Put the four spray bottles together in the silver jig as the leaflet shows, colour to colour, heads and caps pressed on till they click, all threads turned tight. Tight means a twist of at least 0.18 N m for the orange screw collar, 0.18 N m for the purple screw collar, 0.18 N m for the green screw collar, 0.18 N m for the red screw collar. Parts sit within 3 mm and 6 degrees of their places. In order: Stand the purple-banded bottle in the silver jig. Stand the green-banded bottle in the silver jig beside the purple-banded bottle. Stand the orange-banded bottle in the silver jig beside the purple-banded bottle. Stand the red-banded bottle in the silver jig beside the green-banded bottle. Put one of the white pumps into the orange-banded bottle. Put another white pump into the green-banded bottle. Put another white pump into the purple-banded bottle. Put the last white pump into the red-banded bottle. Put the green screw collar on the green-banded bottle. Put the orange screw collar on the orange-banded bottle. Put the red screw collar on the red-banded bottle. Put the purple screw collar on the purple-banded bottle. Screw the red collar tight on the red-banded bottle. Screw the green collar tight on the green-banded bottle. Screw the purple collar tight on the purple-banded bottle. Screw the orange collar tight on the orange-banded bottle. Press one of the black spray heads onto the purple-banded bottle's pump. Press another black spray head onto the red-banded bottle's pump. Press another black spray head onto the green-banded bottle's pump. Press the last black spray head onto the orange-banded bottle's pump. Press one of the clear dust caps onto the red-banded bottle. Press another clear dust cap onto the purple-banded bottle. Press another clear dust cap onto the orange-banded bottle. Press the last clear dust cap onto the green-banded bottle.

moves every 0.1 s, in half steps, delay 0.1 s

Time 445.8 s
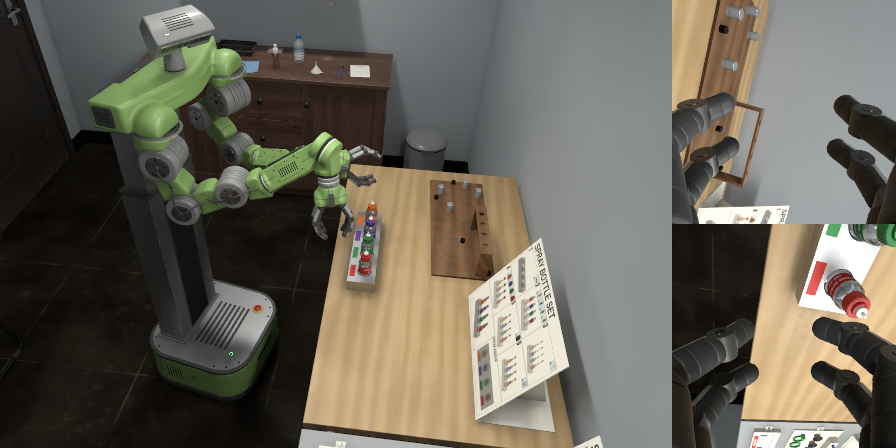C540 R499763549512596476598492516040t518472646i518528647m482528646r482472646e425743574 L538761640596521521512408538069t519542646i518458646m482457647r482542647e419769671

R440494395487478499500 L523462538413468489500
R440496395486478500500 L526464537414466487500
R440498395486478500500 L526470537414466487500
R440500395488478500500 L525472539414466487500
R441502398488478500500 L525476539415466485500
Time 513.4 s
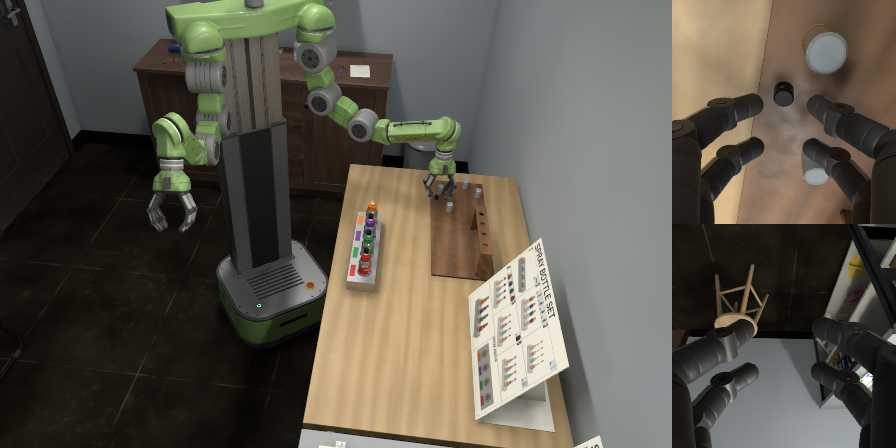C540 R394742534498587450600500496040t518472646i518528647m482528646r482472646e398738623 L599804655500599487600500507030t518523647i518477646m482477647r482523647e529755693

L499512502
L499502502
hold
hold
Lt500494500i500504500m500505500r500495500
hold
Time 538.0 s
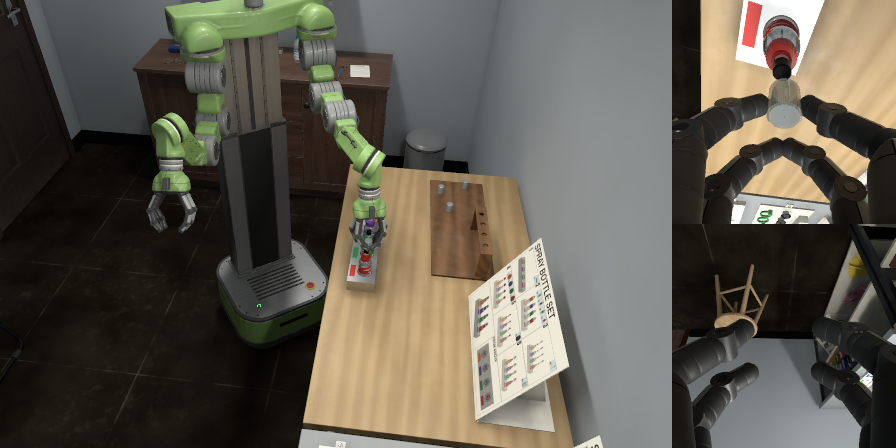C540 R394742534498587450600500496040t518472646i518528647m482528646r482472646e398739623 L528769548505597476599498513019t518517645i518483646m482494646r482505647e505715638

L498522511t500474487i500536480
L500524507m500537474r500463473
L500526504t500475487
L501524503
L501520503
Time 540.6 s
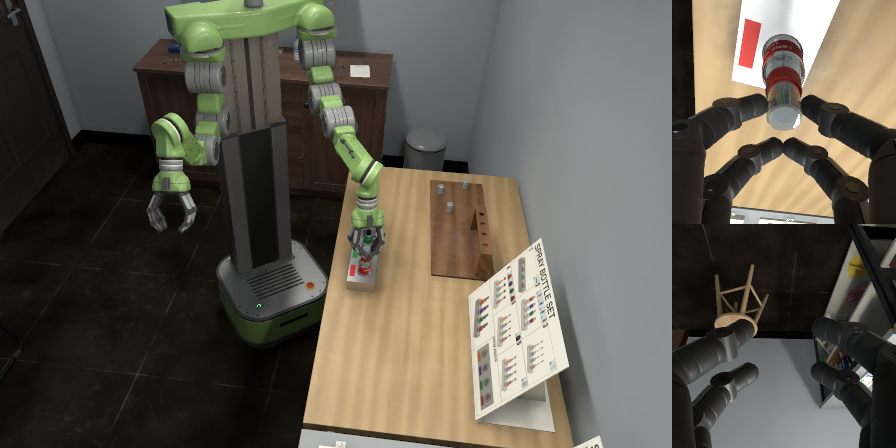C540 R394742534498587450600500496040t518472646i518528647m482528646r482472646e398739623 L527778550505597476599498513022t519518645i518481646m482492647r482507647e505721640

Lt500513501i500488500m500484500r500516500
Lt500510501i500490501m500483500r500518500
Lt500504501i500495501m500487500
L500496504t500499501i500501501
L500486504t500497500i500503500
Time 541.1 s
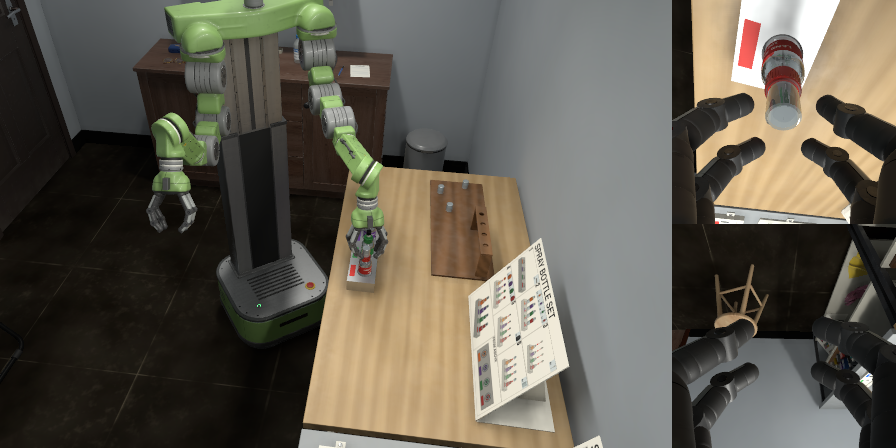C540 R394742534498587450600500496040t518472646i518528647m482528646r482472646e398739623 L527778550505597476599498513043t519529646i518471646m482475646r482525647e505721640

L501474506
L510462514500496500500t500498500
L523458528500492500500t500499500m500499500r500501500
L547468553501484503500
L568484577502478504500t500501500
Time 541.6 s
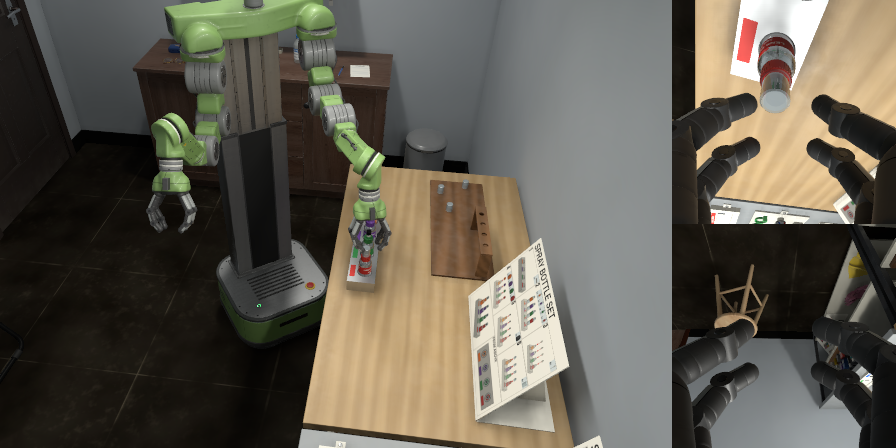C540 R393742534498587450600500496040t518472646i518528647m482528646r482472646e398739623 L530771552506597476599498516037t519526646i518473646m482474646r482526647e506720642

L577492588503474502500
L579496589503474502500
L579500589503474502500
L577504588503474502500
L577510588505474503500
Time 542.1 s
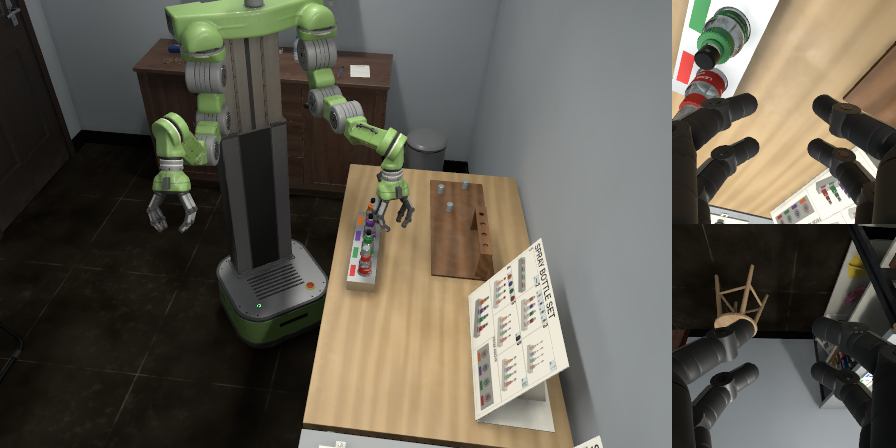C540 R394742534498587450600500496040t518472646i518528647m482528646r482472646e398739623 L552769576509597479591500540038t519527646i518473646m482473647r482527647e514726658

L578512586505474503500
L578516586503474502500
L577520585503474502500
L576526587503474502500
L574528586503474502500
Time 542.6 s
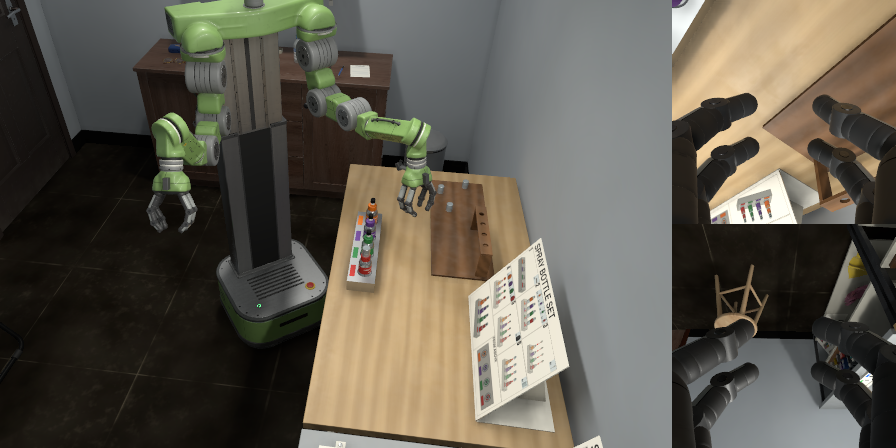C540 R394742534498587450600500496040t518472646i518528647m482528646r482472646e398739623 L573774599511598485579501561038t519527646i518473646m482473647r482527647e521730670

L573532583502474501500
L572534582503474499500
L570538581504476500500
L571540579503476502500
L569544578502476501500
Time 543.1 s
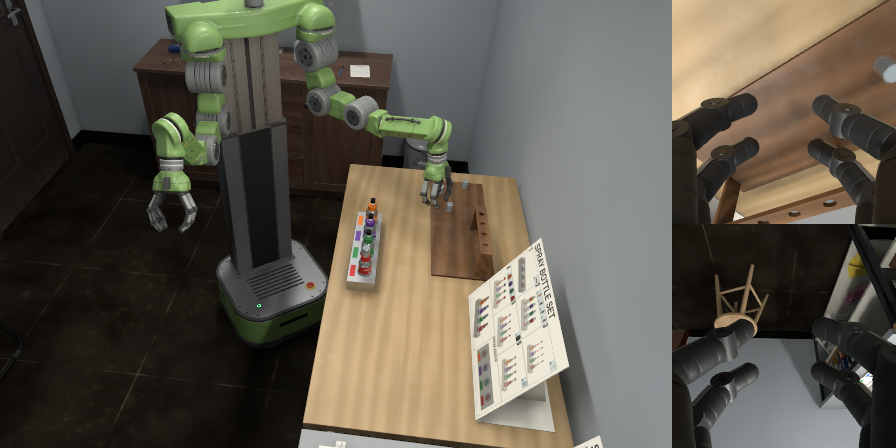C540 R394742534498587450600500496040t518472646i518528647m482528646r482472646e398739623 L593784621512599490562501578038t519527646i518473646m482473647r482527647e528733678

L566544576502478501500
L556538565503480499500
L546532554503484499500
L531522538501490498500
L517512522501494498500
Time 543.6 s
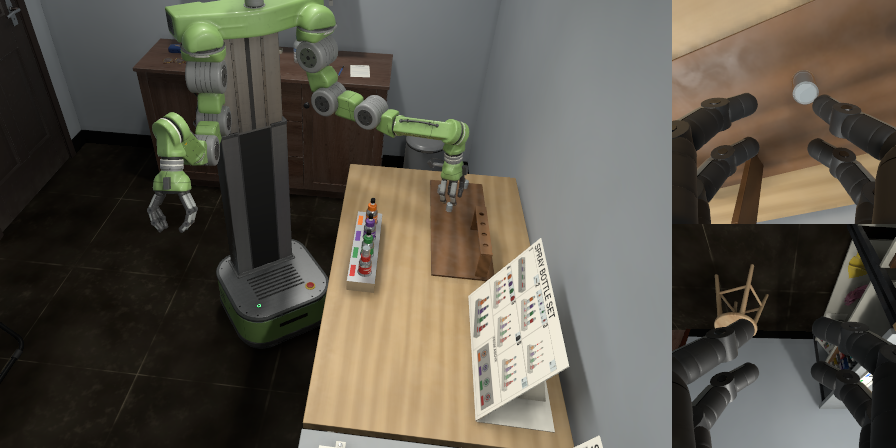C540 R394742534498587450600500496040t518472646i518528647m482528646r482472646e398739623 L609794639511599494547500588038t519527646i518473646m482473647r482527647e536735683

L505504510
hold
hold
hold
hold
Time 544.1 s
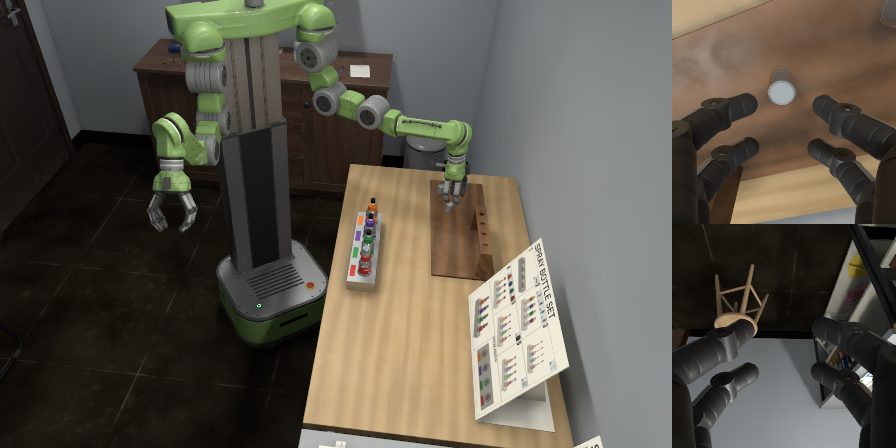C540 R394742534498587450600500496040t518472646i518528647m482528646r482472646e398739623 L611796641512599495545499589038t519527646i518473646m482473647r482527647e536736683

hold
L496498500
hold
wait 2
L503512499
L504526498
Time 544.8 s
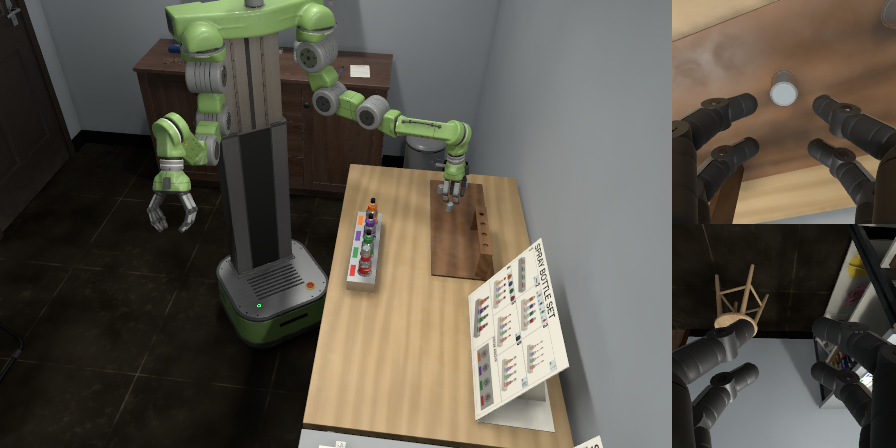C540 R394742534498587450600500496040t518472646i518528647m482528646r482472646e398739623 L611797640512599495545499589038t519527646i518473646m482473647r482527647e536736683

L501532498
L500530500
L499524502
L499518502
hold
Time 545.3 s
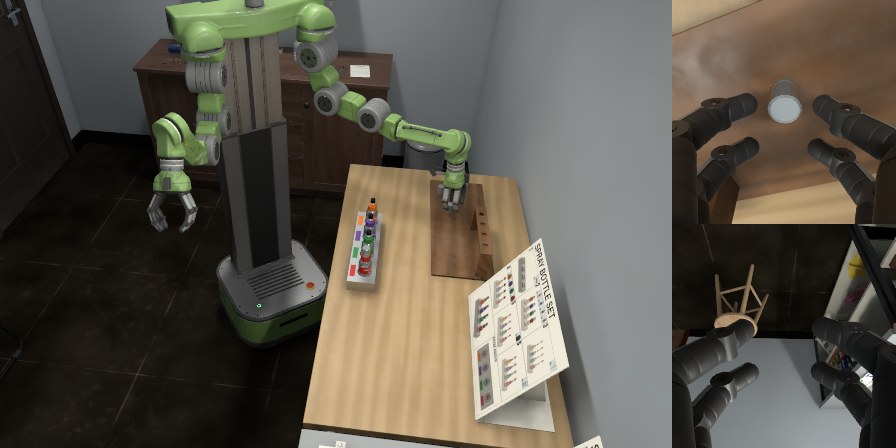C540 R394742534498587450600500496040t518472646i518528647m482528646r482472646e398739623 L611804640512599495545499589038t519527646i518473646m482473647r482527647e537739682

hold
hold
Lt500498500i500502500m500503500r500497500
Lt500495500i500505500m500505500r500495500
hold
Lt500495500i500504500m500505500r500495500
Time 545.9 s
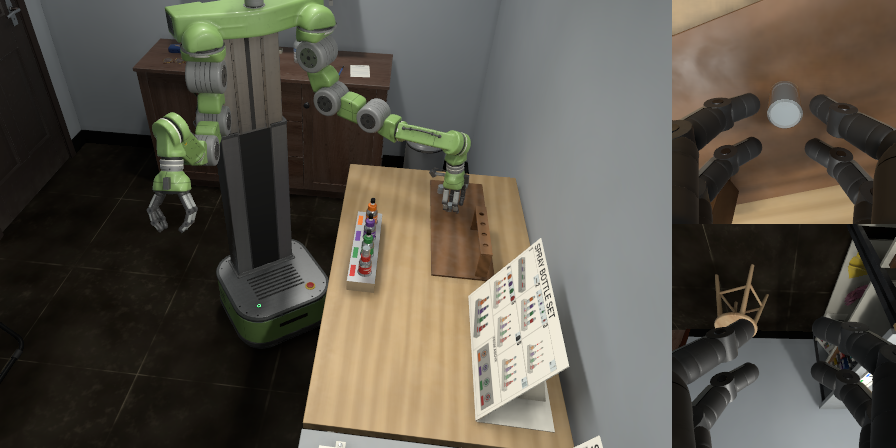C540 R394742534498587450600500496040t518472646i518528647m482528646r482472646e398739623 L611805640512599495545499589031t519523646i518477646m482477646r482523647e537739682

Lt500495500i500504500m500505500r500495500
Li500504500m500505500r500495500
Lt500496500i500504500m500505500r500495500
Lt500495500i500504500m500505500r500495500
Lt500501500i500499500m500505500r500495500
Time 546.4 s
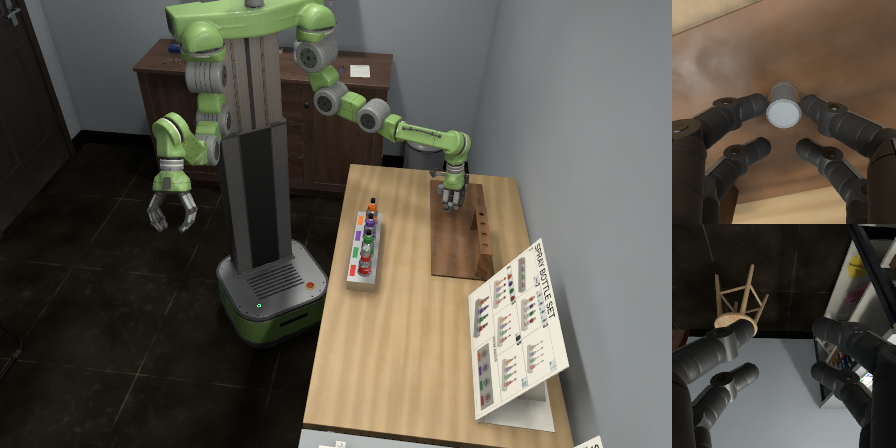C540 R394742534498587450600500496040t518472646i518528647m482528646r482472646e398739623 L611805640512599495545499589021t519518647i518481647m482484647r482516647e537739682

Lt500501500m500505500r500495500
Lm500505500r500495500
Lm500505500r500495500
Lm500505500r500495500
Lm500505500r500495500
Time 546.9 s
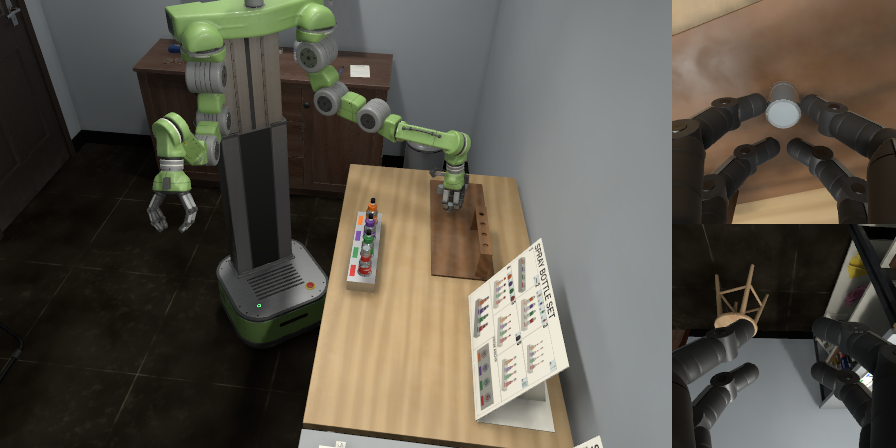C540 R394742534498587450600500496040t518472646i518528647m482528646r482472646e398739623 L611805640512599495545499589023t519519647i518480647m482491647r482509647e537739682

Lt500499500i500501500m500501500r500499500
Lt500494498i500507498m500506497r500494497
Lt500497500i500502500m500503500r500497500
Lm500502499r500498499
Lt500495499i500508498m500508497r500492497
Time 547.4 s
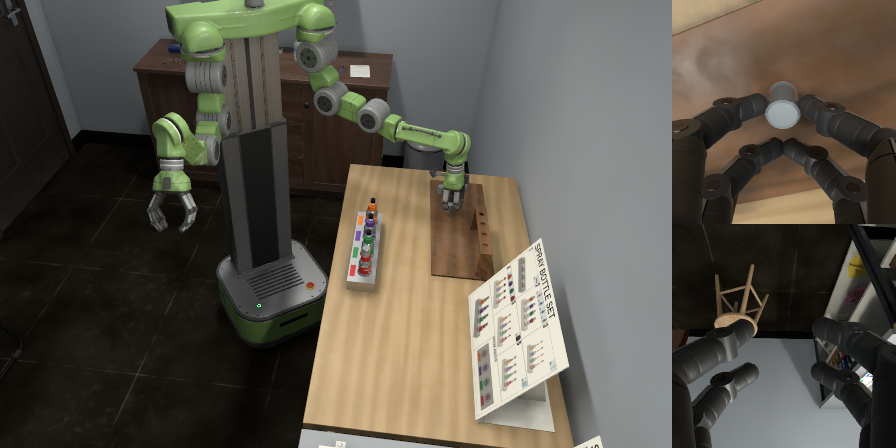C540 R394742534498587450600500496040t518472646i518528647m482528646r482472646e398739623 L611805640512599495545499589021t519517647i518480647m482493647r482507647e537739682

Lt500491496i500514495m500513493r500487493
Lt500490496i500516494m500515493r500485493
Lt500489496i500516494m500516493r500484493
Lt500490496m500515493
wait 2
Lt500495498i500508497m500508496r500492496
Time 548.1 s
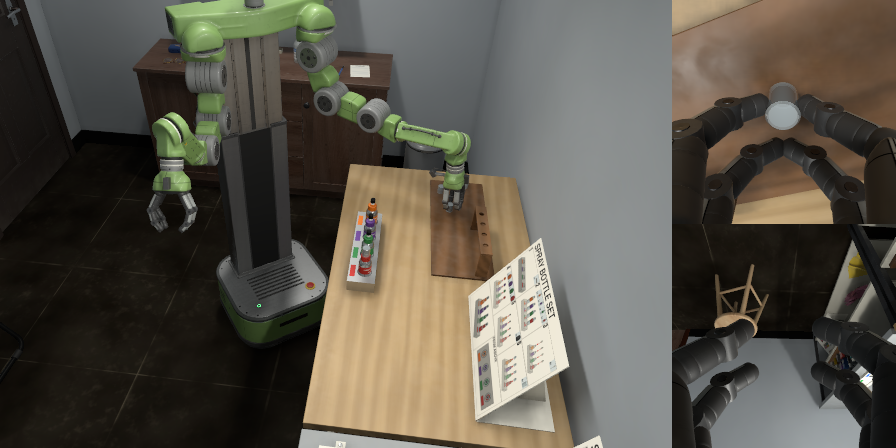C540 R394742534498587450600500496040t518472646i518528647m482528646r482472646e398739623 L611805640512599495545499589018t519516646i518482646m482495646r482505647e537739682

Lt500500501i500501500m500501500r500499500
Lt500501500i500499500m500499500r500501500
Lt500501500i500498500m500499500r500502500
Lt500502499i500498499m500498499r500502499
Lt500503500i500498500m500498500r500502500
Lt500508500i500492500m500488500r500512500
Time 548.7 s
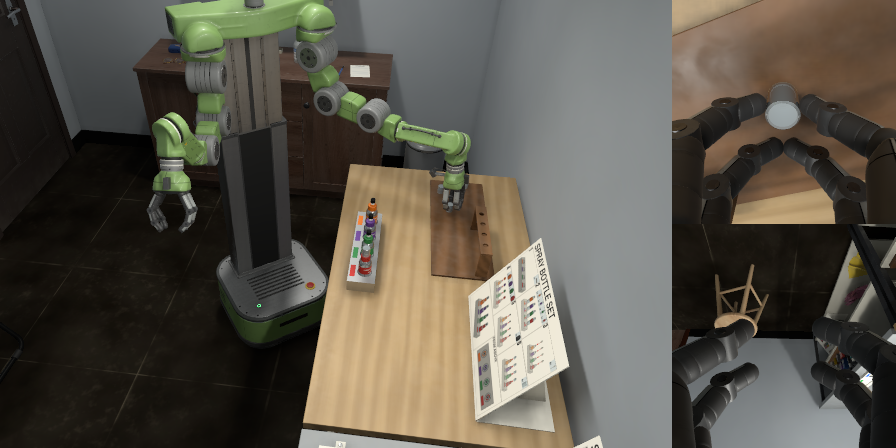C540 R394742534498587450600500496040t518472646i518528647m482528646r482472646e398739623 L611805640512599495545499589023t519519647i518479646m482492646r482508647e537739682

Lt500506500i500493500m500485500r500515500
Lt500502500i500496500
Li500501500
L499500502i500503500
L501500498
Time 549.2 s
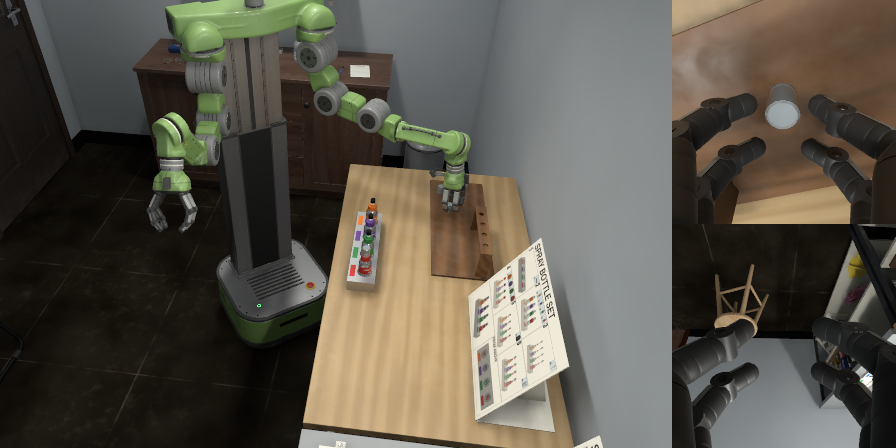C540 R394742534498587450600500496040t518472646i518528647m482528646r482472646e398739623 L611805640512599495545499589035t519524647i518474646m482478646r482522647e537739682

Lt500495500i500504500m500505500r500495500
L500498500i500504500m500505500
Lt500495500i500504500m500505500r500495500
Lt500495500i500504500m500505500r500495500
Lt500495500i500504500m500505500r500495500
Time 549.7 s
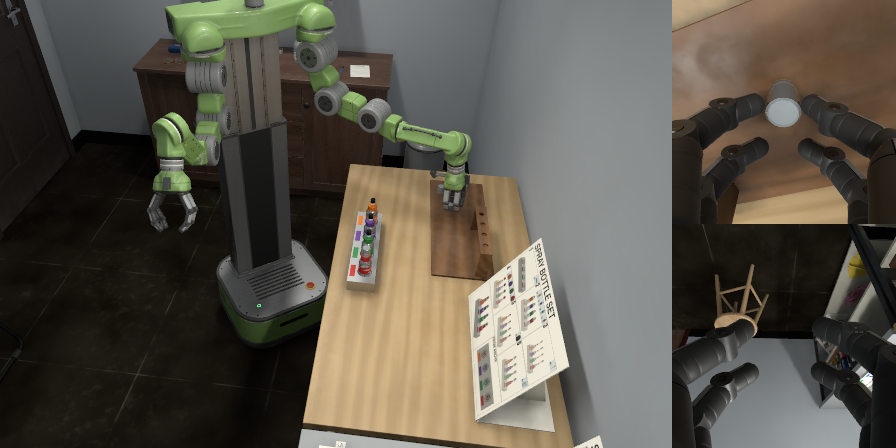C540 R394742534498587450600500496040t518472646i518528647m482528646r482472646e398739623 L612805639512599495545499589023t519518647i518479646m482482646r482518647e537738682

Lt500499500i500499500m500505500r500495500
Lm500505500r500495500
Lm500505500r500495500
Lm500505500r500495500
Lm500505500r500495500
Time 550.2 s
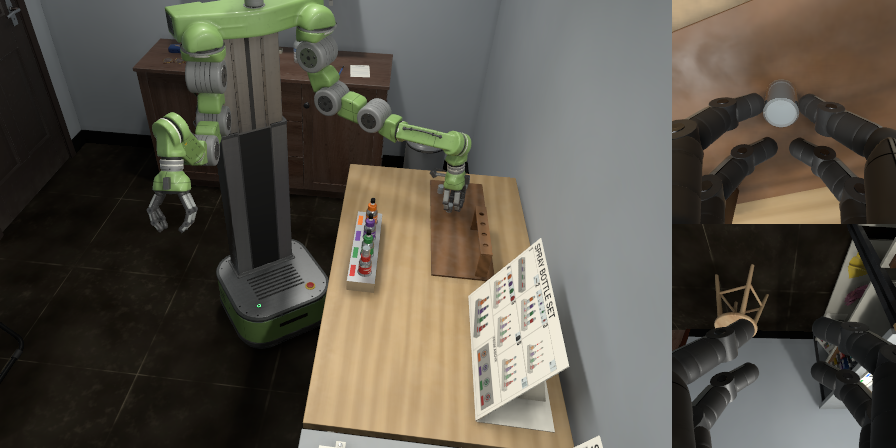C540 R394742534498587450600500496040t518472646i518528647m482528646r482472646e398739623 L612805639512599495545499589023t519517647i518478646m482488647r482512647e537738682

Lm500505500r500495500
Lt500498499i500501500m500501499r500498499
Lt500494498i500507498m500506497r500494497
Lt500490496i500513496m500511494r500489494
Lt500489496i500516495m500513493r500487493
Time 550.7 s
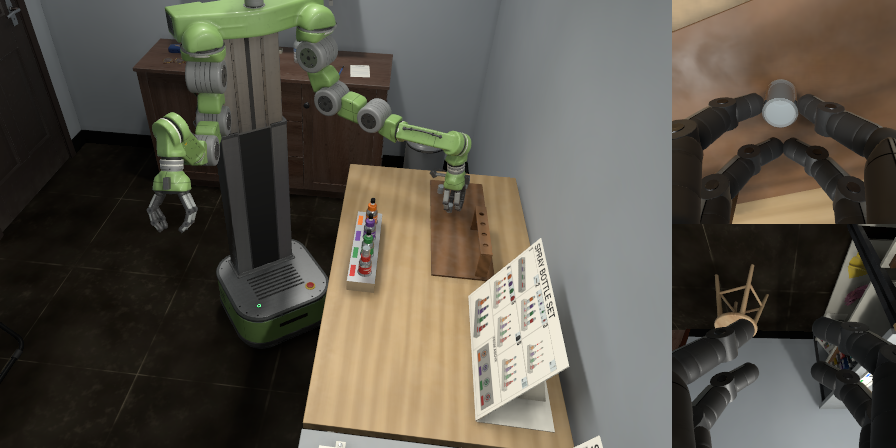C540 R394742534498587450600500496040t518472646i518528647m482528646r482472646e398739623 L612805639512599495545499589021t519515646i518479646m482493646r482506646e537738682

Li500515495
Lm500512494
hold
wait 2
L499484502
L497466501
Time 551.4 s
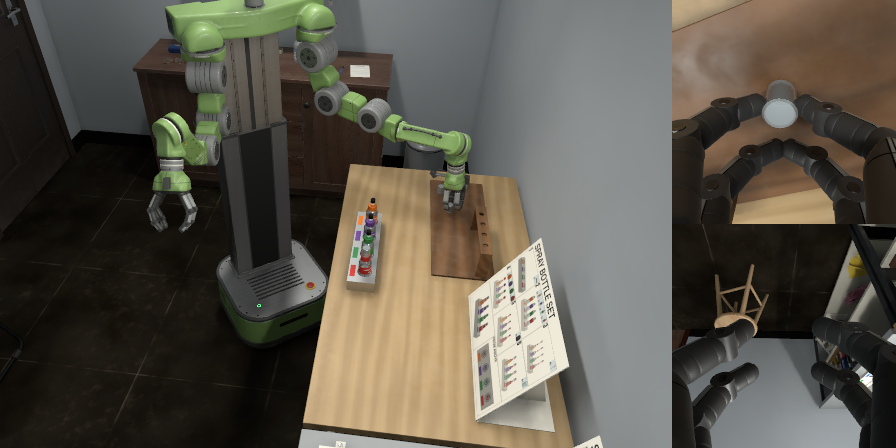C540 R394742534498587450600500496040t518472646i518528647m482528646r482472646e398739623 L612804639512599495545499589019t519515646i518480646m482494645r482505645e537738682

L488446493500502500500
L474432484499506502500
L452428468499514502500
L429432451500522500500
L416436441500526500500
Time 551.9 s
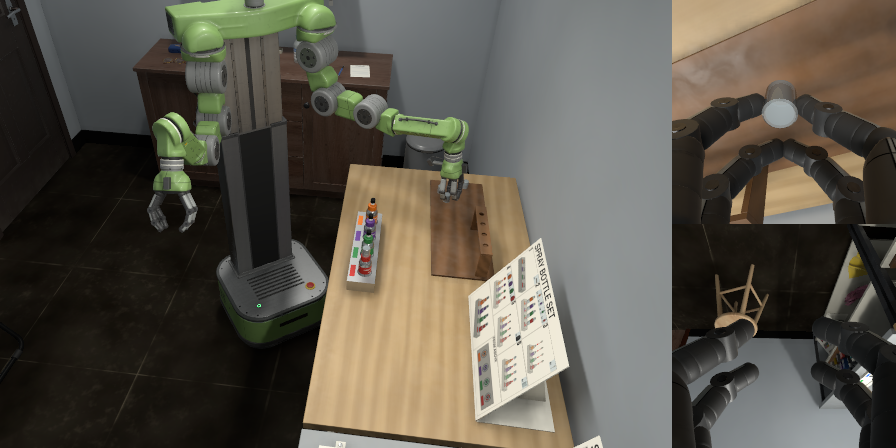C540 R394742534498587450600500496040t518472646i518528647m482528646r482472646e398739623 L602787632512599493554500584019t519515646i518480646m482494645r482505645e531734681

L413440439502528501500
L413446439501530503500
L411452438501530503500
L408456436501528503500
L406462435501530503500
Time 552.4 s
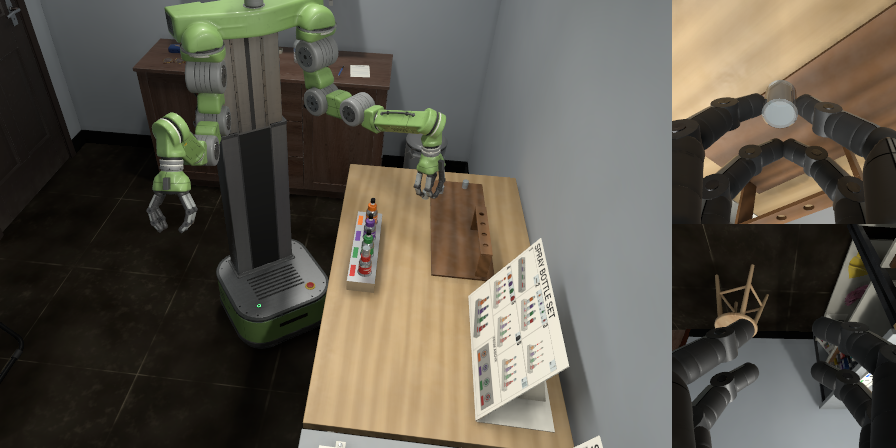C540 R394742534498587450600500496040t518472646i518528647m482528646r482472646e398739623 L578773615510599490574499567019t519515646i518480646m482494645r482505645e520729676

L405470434501530503500
L403476433501530503500
L405484434499532502500
L405492434500532500500
L409500439500528500500
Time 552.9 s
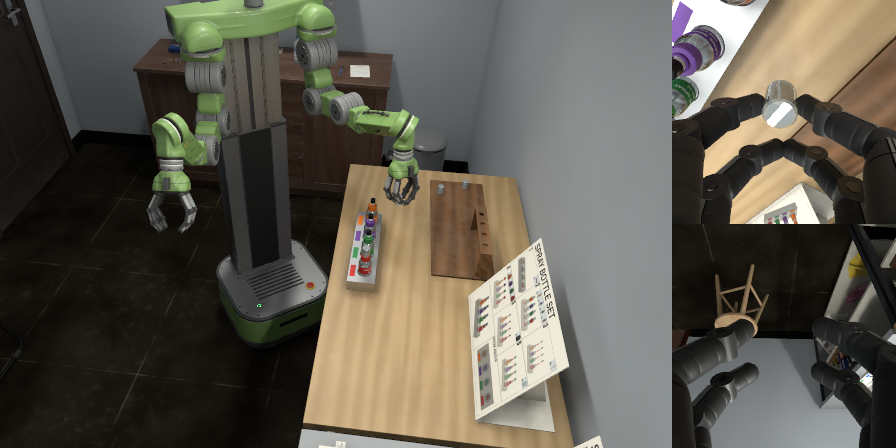C540 R394742534498587450600500496040t518472646i518528647m482528646r482472646e398739623 L552768597507599489590499543019t519515646i518480646m482494645r482505645e511726669

L419502445499526502500
L442502461499520502500
L465500476499512502500
L485502491
hold
